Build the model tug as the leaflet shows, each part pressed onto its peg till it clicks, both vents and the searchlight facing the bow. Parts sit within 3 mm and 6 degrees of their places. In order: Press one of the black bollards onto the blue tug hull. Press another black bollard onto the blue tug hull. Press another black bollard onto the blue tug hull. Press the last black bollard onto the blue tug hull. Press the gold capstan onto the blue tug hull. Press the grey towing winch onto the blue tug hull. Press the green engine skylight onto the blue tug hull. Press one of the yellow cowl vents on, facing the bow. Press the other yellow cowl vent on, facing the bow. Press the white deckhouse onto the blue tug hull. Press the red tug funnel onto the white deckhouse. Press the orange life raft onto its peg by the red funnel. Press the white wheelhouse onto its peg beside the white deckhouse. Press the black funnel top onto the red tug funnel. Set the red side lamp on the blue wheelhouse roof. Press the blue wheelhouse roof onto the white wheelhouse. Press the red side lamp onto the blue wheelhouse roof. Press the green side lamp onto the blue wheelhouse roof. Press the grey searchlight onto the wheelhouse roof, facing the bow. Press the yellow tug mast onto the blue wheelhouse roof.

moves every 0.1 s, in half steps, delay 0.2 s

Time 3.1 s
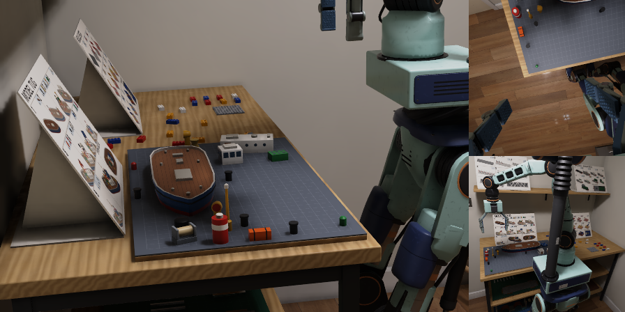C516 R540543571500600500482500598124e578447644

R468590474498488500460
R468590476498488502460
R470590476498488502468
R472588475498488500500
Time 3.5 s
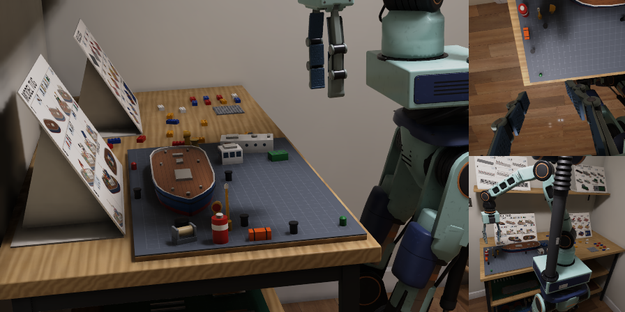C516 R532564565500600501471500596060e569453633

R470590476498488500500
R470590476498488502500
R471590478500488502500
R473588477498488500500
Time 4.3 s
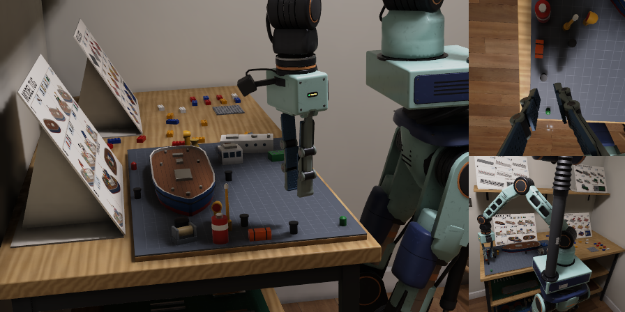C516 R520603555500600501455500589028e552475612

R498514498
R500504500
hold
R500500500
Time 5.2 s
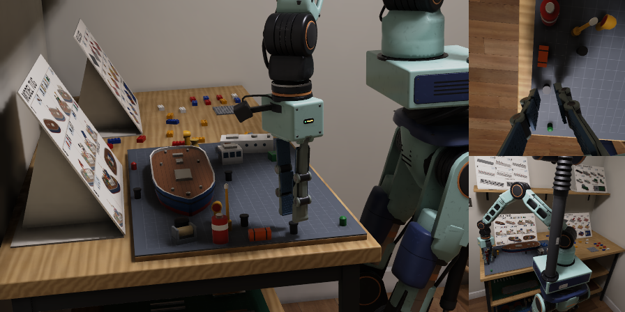C516 R518611554499600500453500588028e549480609

R500512500
R500504500
hold
R500498500500500498472
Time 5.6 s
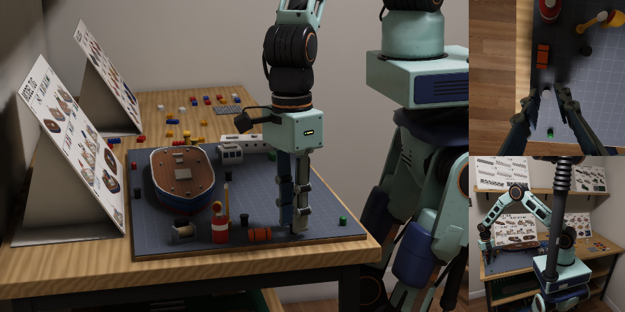C516 R518616554500600500453500588028e548483607

hold
R500500500500500500500
hold
hold
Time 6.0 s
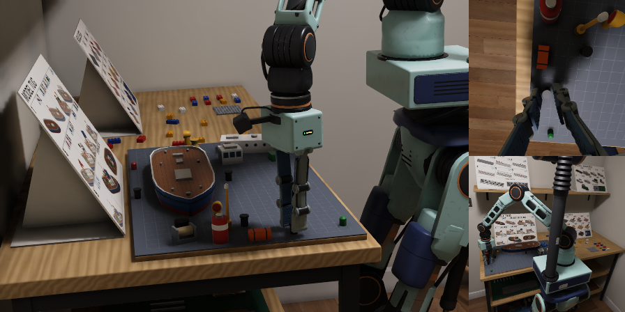C516 R518616553500600500453500588017e548483607

hold
hold
hold
R493480508
R482458518
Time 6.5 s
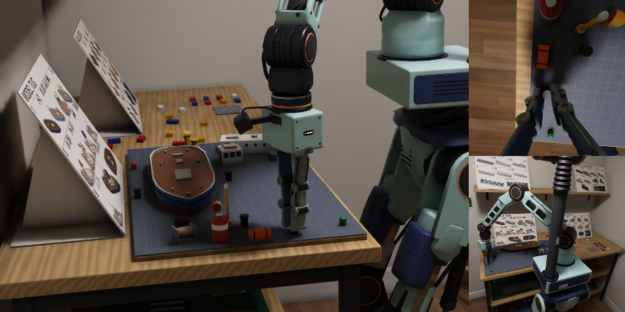C516 R518616553500600500453500588014e548483607

R461452539
R443462558
R431476568
R426484574
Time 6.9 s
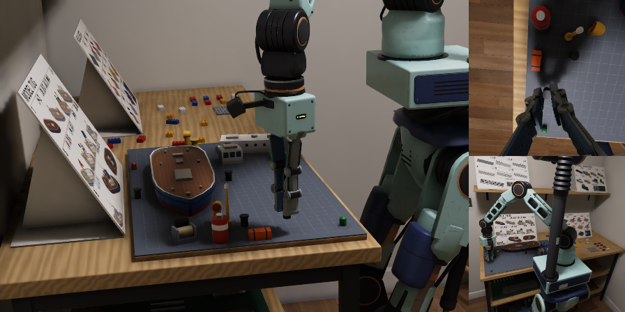C516 R514609558499600500453500588014e547478612

R428488573
R428486573
R428488573
R428490571
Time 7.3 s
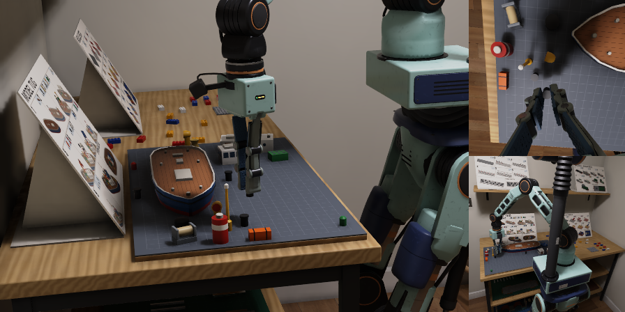C516 R500605571500600500453500588014e540475622

R436496563502502500500
R448504554
R465514534
R480520519500500502500
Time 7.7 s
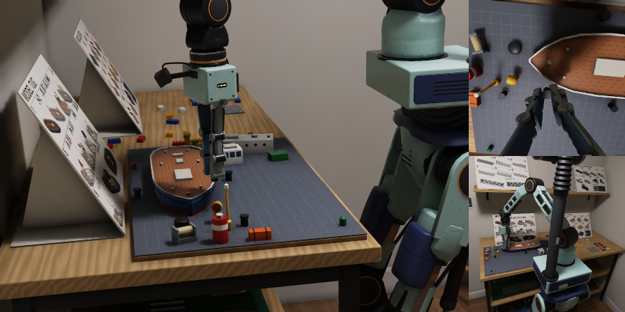C516 R483602589501600500453500588014e534474631

R492514508
hold
hold
hold
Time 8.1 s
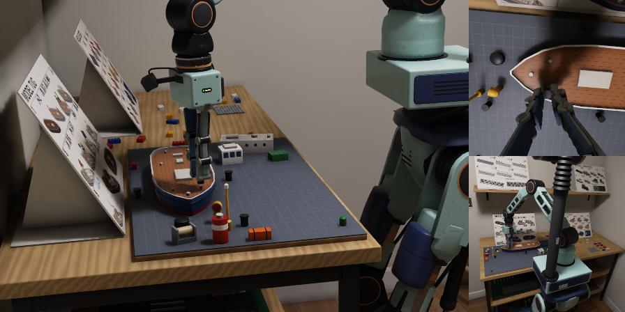C516 R478605594500600501453500588014e531477633

R500504500
R500508502
R500510502
R500512500
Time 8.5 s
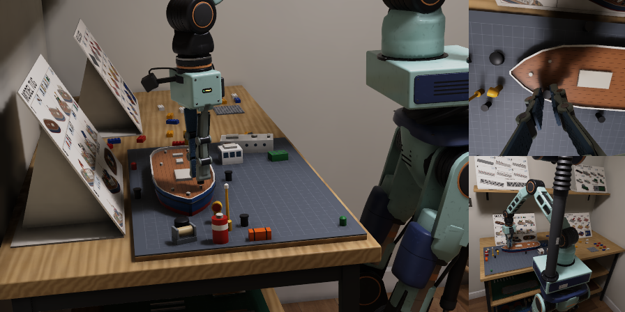C516 R478606594500600501453499588014e531477633

R500508500498500500500
hold
hold
hold
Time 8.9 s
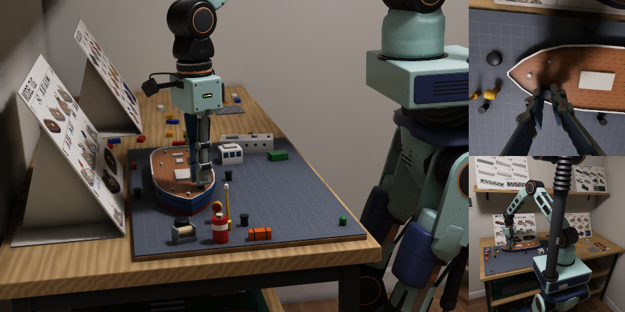C516 R478608594500600500453500588014e530478633

R502510500
R504520501
R504520501
R504520501502500498500
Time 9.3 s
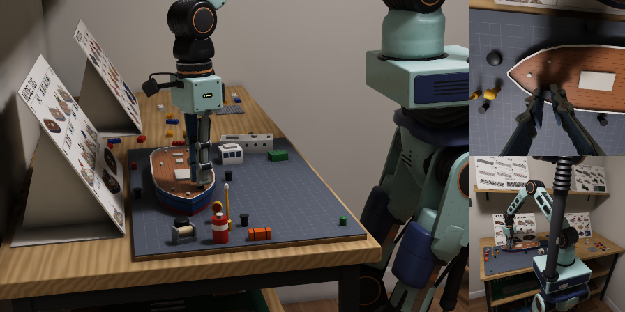C516 R478608594500600500453500588014e530478633

hold
hold
R502508502
R502500500
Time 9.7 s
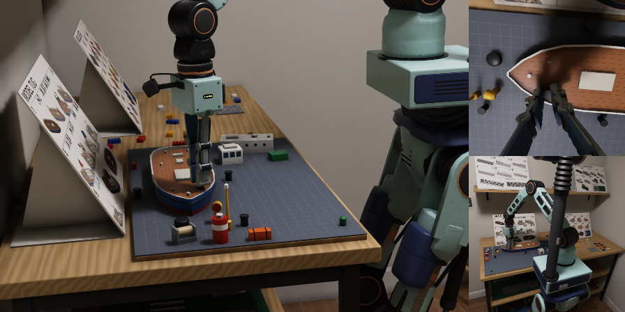C516 R478608594499600500453500588014e530478632

R502498500
hold
hold
R502498500500500500510
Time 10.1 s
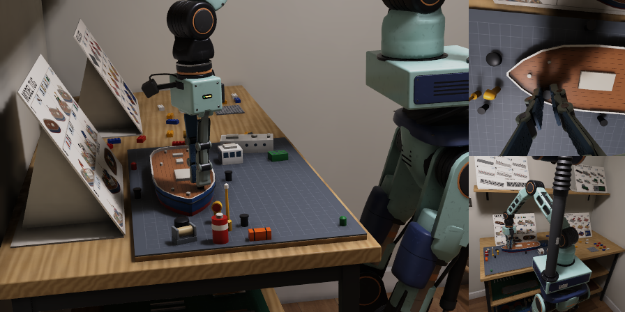C516 R478608594500600500453500588014e530478632

R500500500500500500508
R500500500
hold
hold
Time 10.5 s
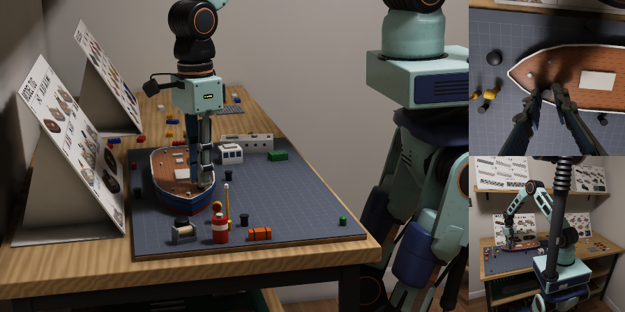C516 R478608594499600500453499588022e530478632

R500480498
R503460493
R518456471
R537468447500500498505
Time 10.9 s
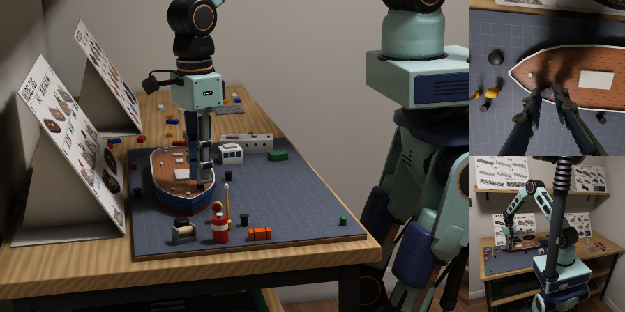C516 R478605594500600500453500588022e531477633

R546492430
R547514426
R549526426
R546528429
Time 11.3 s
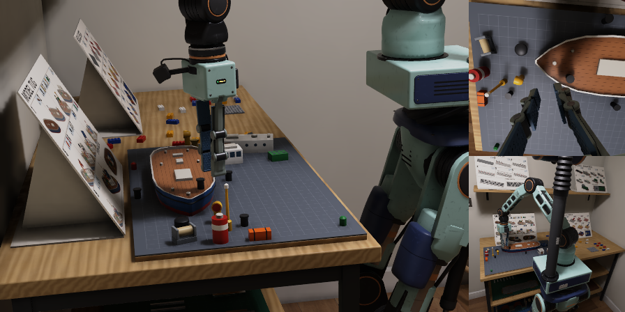C516 R486600582500600500453500588027e535474629

R540530438
R534532450
R522528469
R511522483
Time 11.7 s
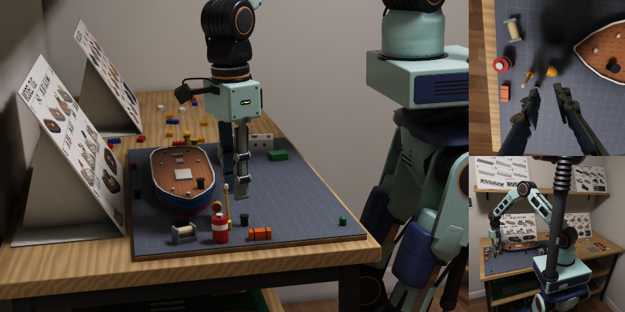C516 R495607568500600500453500588027e538479619

R503512493
R502504498
hold
hold
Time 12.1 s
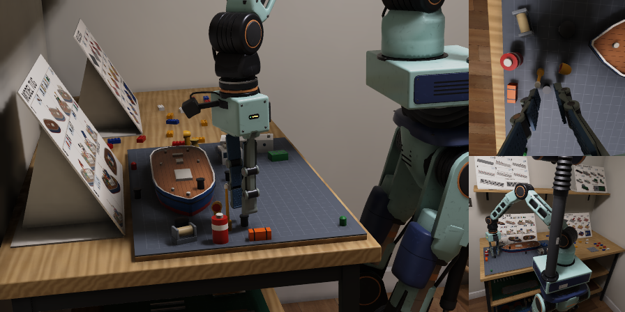C516 R497611564500600500453500588027e539482615

R500512500
R500522500500500502500
R500524500
R500518500
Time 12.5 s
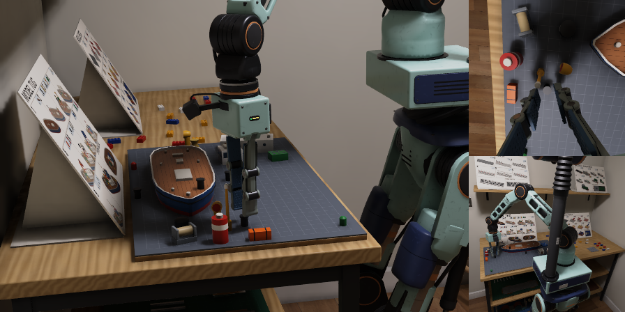C516 R498612564500600500453500588027e538483615

R500510500
R500504500
hold
R500500500500500500473
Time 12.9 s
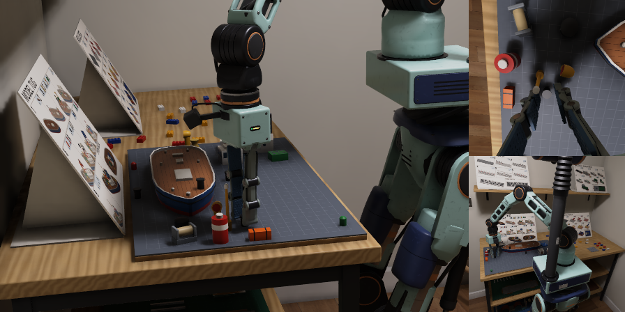C516 R498616564499600500453500588027e538485614

hold
hold
hold
hold
hold
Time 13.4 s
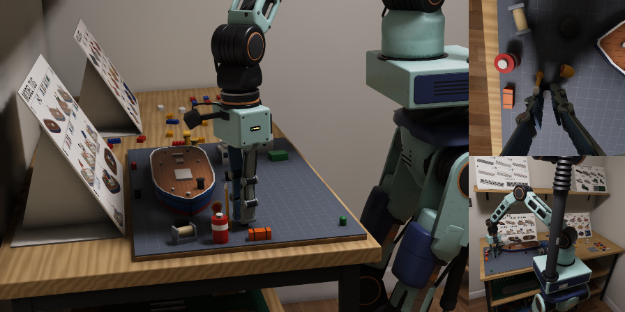C516 R498616564499600500453500588015e538485614

hold
hold
R500478500
R498452502
R492432510
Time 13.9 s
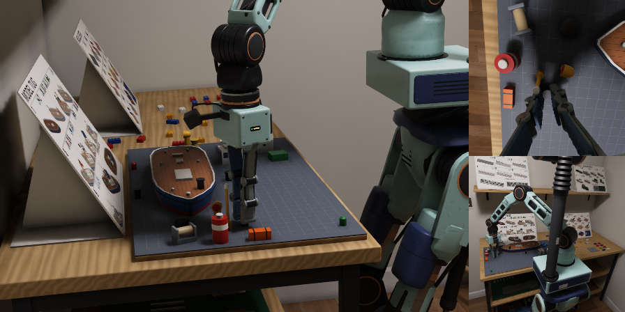C516 R498616564499600500453500588014e538485614

R480426519
R457444536
R438474553
R427496561
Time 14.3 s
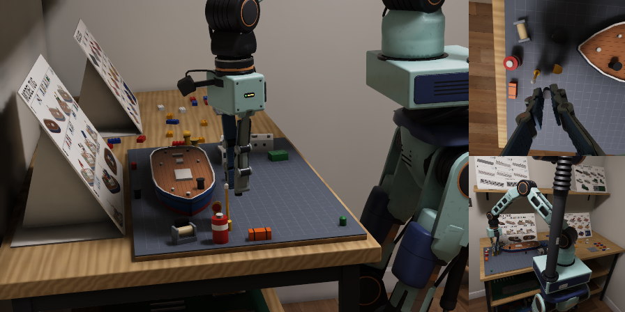C516 R494601567499600500453500588014e540477619

R426504563
R428508563
R427510561
R436516555
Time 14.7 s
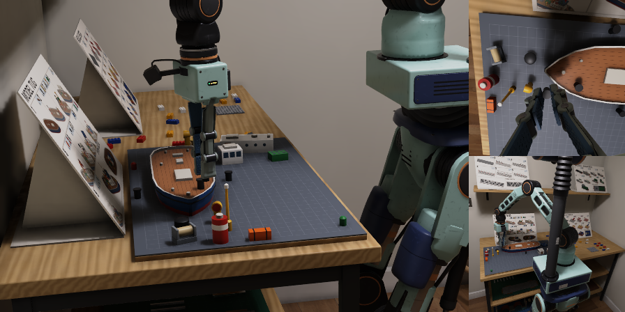C516 R481599579500600500453500588014e534478626

R450520544
R467522528
R483522516
R493514506
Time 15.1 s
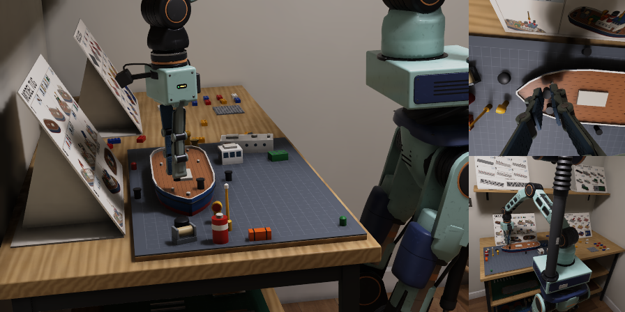C516 R467603591500600500453500588014e527482632

hold
hold
hold
R500502500
R500506500500500498500
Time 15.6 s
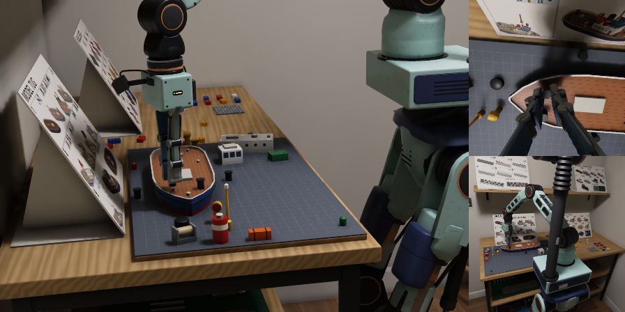C516 R465606593499600500453500588014e525484632

R500512500
R500512500
R500508500
hold
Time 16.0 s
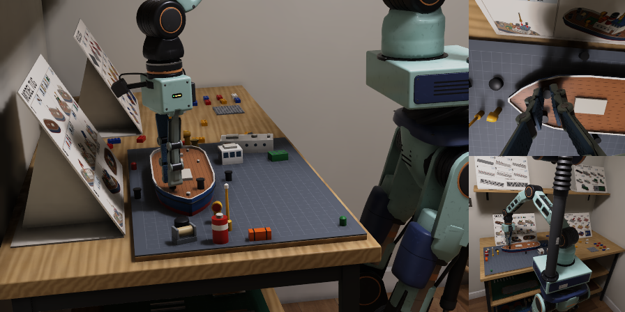C516 R465607593500600500453500588014e524485632

R500500500
hold
R500502500
R502512502
R502522502
R502524502
hold
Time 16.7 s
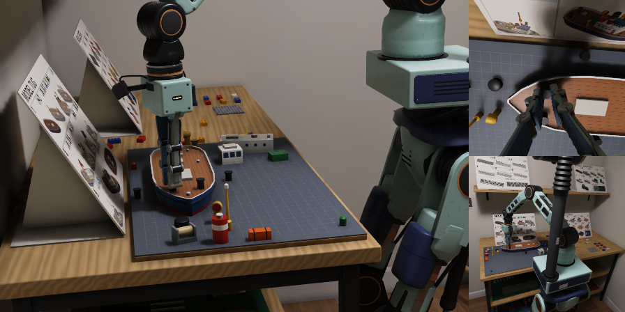C516 R465608592500600500453500588014e524486632

hold
R502510502
R500498500
R500496500
hold
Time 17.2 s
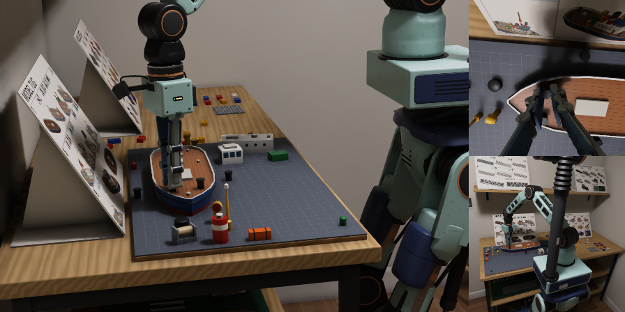C516 R465608593500600500453500589014e524486632

hold
R500498500500500500510
R500500500500500500508
hold
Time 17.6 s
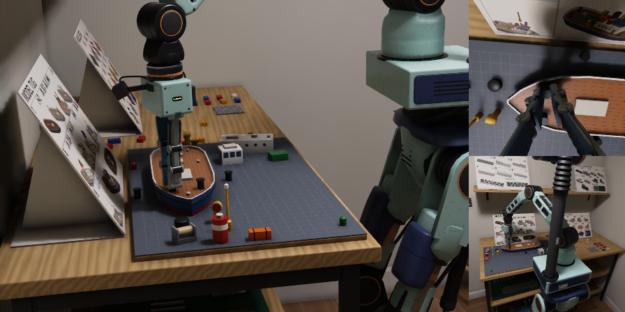C516 R465608592500600500453500589015e524486632

hold
hold
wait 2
R500480500
R497462503
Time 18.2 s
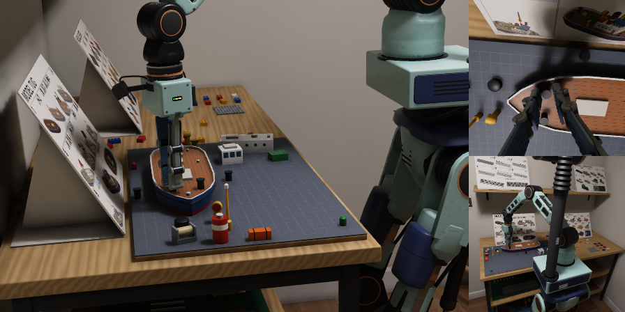C516 R465608592500600500453500589022e524486632

R475460518
R452474535500500500505
R440502544
R440526544
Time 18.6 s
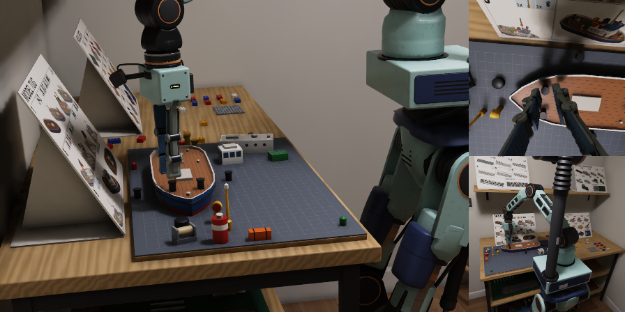C516 R463602594500600500453500588022e525483633

R447538538
R460536531
R474530520
R486524509
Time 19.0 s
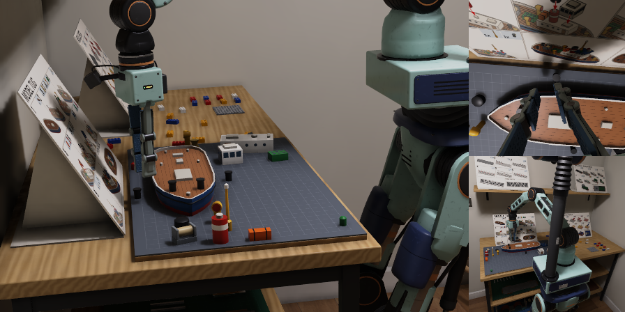C516 R452604602500600500453500589027e518491638

R495514503
hold
hold
hold
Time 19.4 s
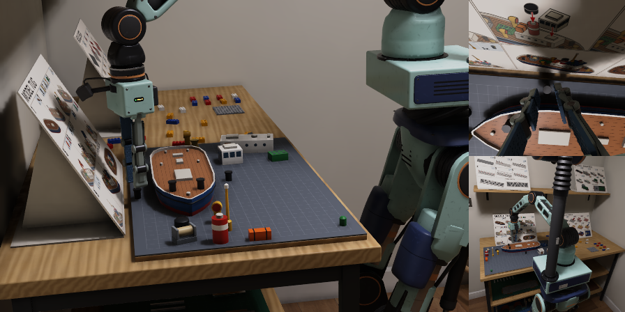C516 R447611606500600500453500588027e515496639

R500512500
R500522500
R500524500
R500518498
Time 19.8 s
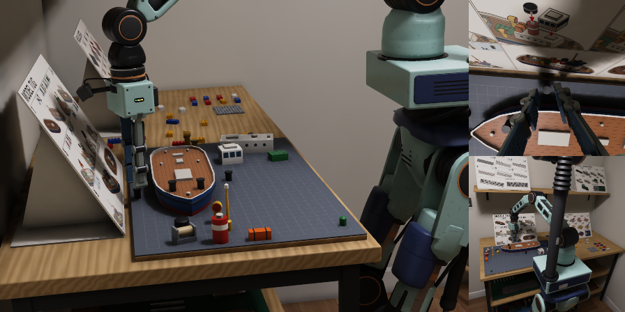C516 R447611606500600500453500589027e515496638

R500510500
hold
hold
R500500500500500500473
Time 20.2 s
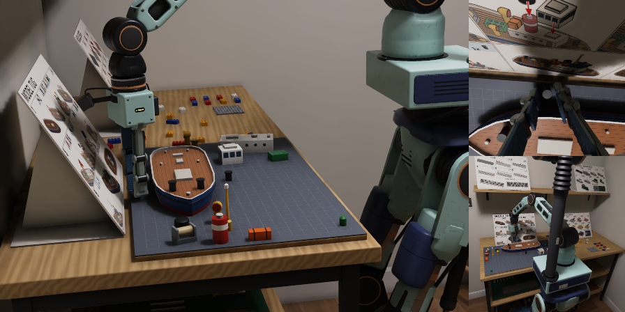C516 R447616606500600500453500589027e514498638

hold
hold
hold
hold
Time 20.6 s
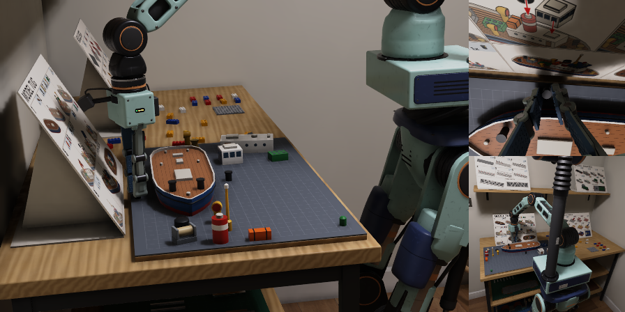C516 R447616606500600500453500589015e514498638

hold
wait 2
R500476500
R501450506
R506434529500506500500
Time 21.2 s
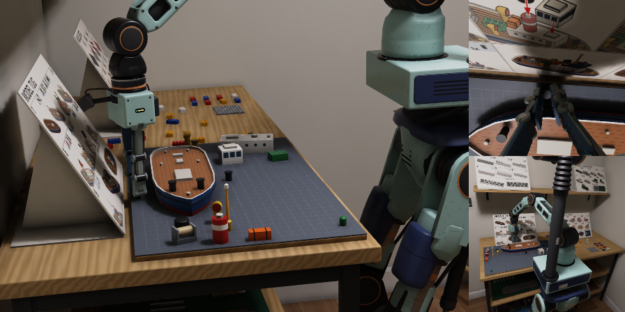C516 R447616606500600500453500589014e514498638

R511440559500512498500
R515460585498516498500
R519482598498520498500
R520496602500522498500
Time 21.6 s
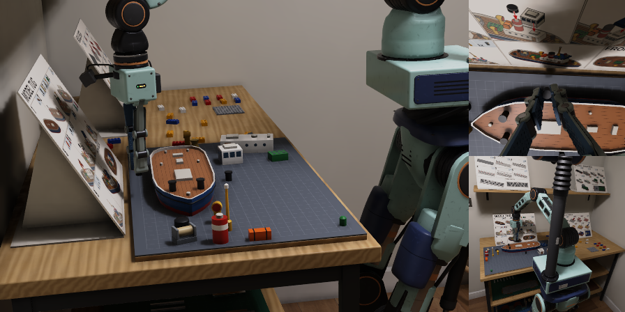C516 R448605610499600500456500590015e518488642

R518498602500520498500
R518500602500520498500
R520500600500520498500
R517506588500516498500
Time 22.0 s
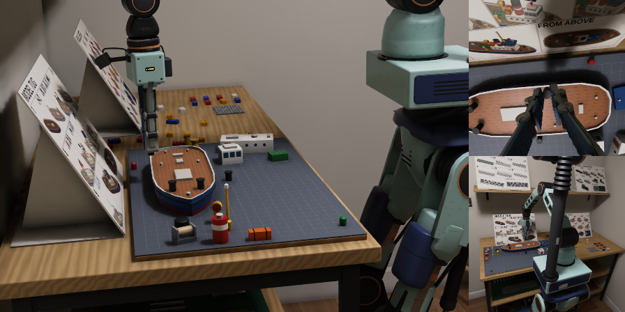C516 R453601634500600499471501596014e521479654

R514512575500514500500
R509518549500510500500
R504520526500506500500
R502516510
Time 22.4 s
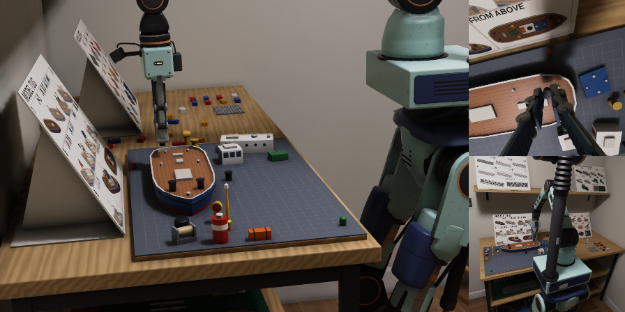C516 R457603653500600498484502599014e523475663

hold
hold
hold
R500502498504500499500
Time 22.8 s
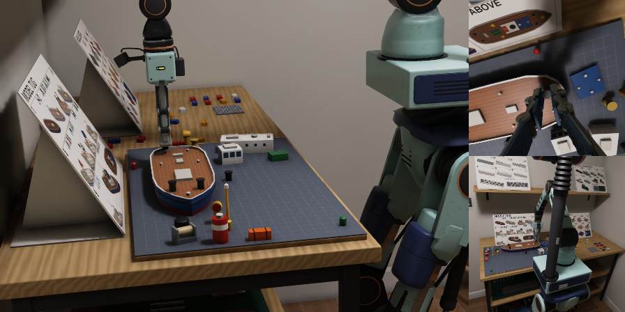C516 R457606657500600497487503599014e522476665

R500506498506500501500
R500510498
R500512500
R500508500
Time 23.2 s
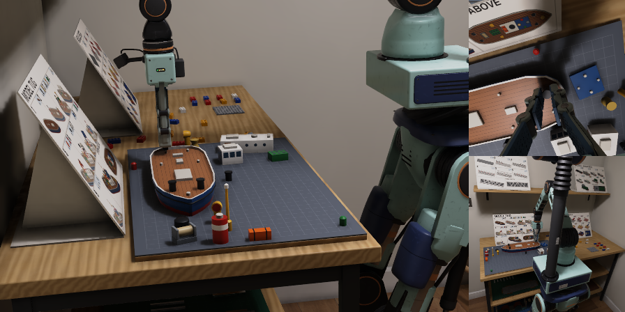C516 R457607657500600500487500599014e522477663

hold
hold
R502512500
R504520499
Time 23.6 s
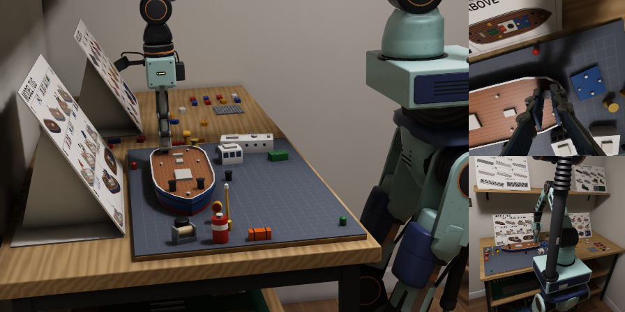C516 R457608657500600500487500599014e521478662

R504522499
hold
hold
R502508500
R500500500
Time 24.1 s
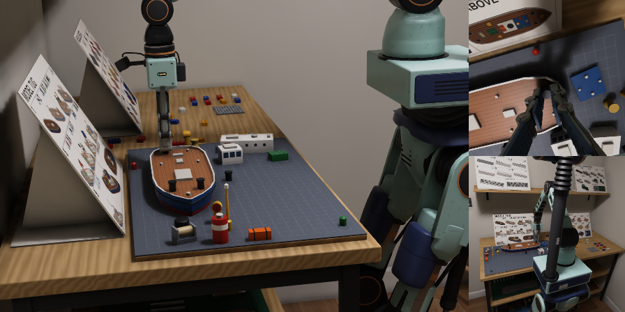C516 R457608657499600500487499599014e521478662

R500496500
hold
hold
R500498500500500500510
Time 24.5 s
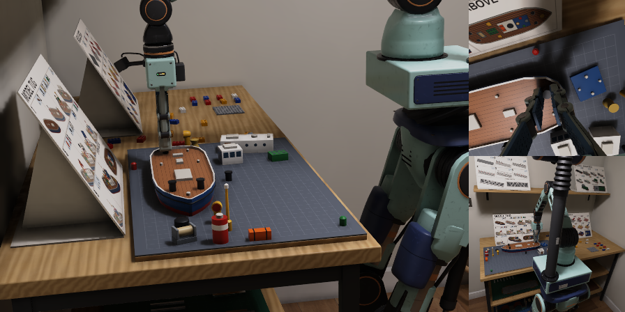C516 R457608657500600500487500599014e521478662

R500500500500500500508
hold
hold
hold
hold
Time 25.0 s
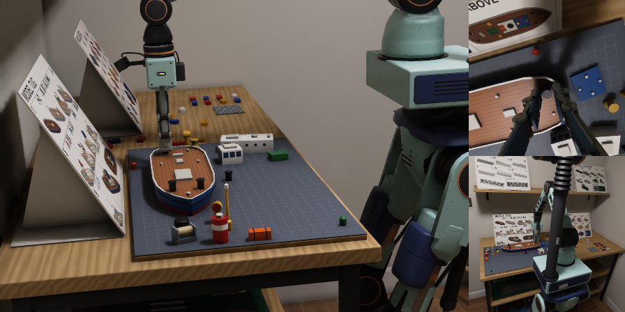C516 R457608657500600500487500599022e521478662

hold
R503476497
R510454492
R534454470
R562472446500500500505
R578496434
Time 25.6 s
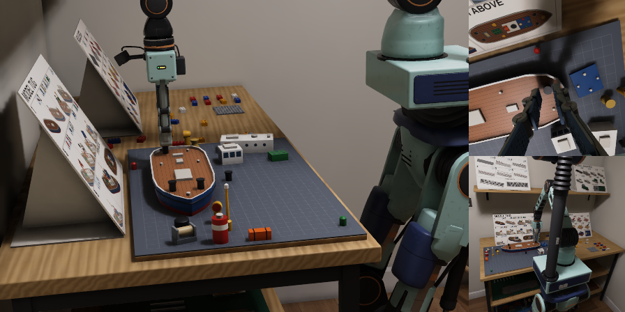C516 R458603656500600500487500599022e523475662

R582514433
R581524431
R578526434
R569528442
